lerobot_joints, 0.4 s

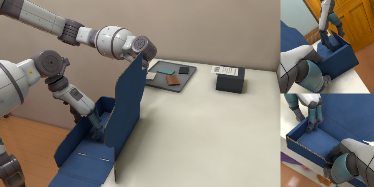R joints 80 -5 -90 94 38 -87 70, 471 354 839, -21 -11 -97, 86 45 -24, 44, tips 26 64 147, 30 130 153, 5 127 154. L joints 6 52 20 93 100 -77 -75, 502 550 827, 10 -18 -98, -48 85 -21, 3, tips 23 -60 148, 32 -83 157, 6 -83 158. Torso joints 497. Base. Camera 1113 105 1370, -65 54 -53, 66 75 -5
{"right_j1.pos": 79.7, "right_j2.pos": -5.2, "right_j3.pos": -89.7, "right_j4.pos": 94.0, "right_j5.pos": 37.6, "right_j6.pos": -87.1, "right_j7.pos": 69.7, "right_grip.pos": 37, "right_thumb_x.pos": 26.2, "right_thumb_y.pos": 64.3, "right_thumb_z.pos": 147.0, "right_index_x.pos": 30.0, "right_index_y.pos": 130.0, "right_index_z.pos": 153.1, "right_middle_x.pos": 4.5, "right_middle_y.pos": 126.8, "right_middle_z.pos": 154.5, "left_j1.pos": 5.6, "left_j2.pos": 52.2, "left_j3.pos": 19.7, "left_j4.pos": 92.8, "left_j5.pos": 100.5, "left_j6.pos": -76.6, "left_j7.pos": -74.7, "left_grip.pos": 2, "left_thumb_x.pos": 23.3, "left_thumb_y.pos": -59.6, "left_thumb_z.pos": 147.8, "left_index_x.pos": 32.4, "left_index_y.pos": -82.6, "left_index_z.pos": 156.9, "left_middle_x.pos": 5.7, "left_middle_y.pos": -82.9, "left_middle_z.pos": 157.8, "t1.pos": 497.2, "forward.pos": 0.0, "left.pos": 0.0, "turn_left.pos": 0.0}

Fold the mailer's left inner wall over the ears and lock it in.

{"right_j1.pos": 78.9, "right_j2.pos": -5.6, "right_j3.pos": -89.3, "right_j4.pos": 91.4, "right_j5.pos": 40.5, "right_j6.pos": -87.4, "right_j7.pos": 68.3, "right_grip.pos": 24, "right_thumb_x.pos": 26.4, "right_thumb_y.pos": 68.6, "right_thumb_z.pos": 145.1, "right_index_x.pos": 30.1, "right_index_y.pos": 130.1, "right_index_z.pos": 153.1, "right_middle_x.pos": 3.2, "right_middle_y.pos": 123.5, "right_middle_z.pos": 156.8, "left_j1.pos": 5.9, "left_j2.pos": 52.3, "left_j3.pos": 19.7, "left_j4.pos": 92.5, "left_j5.pos": 100.6, "left_j6.pos": -76.7, "left_j7.pos": -74.8, "left_grip.pos": 0, "left_thumb_x.pos": 23.2, "left_thumb_y.pos": -65.8, "left_thumb_z.pos": 145.2, "left_index_x.pos": 31.7, "left_index_y.pos": -69.6, "left_index_z.pos": 153.7, "left_middle_x.pos": 5.7, "left_middle_y.pos": -72.8, "left_middle_z.pos": 154.7, "t1.pos": 496.4, "forward.pos": 0.0, "left.pos": 0.1, "turn_left.pos": 0.0}
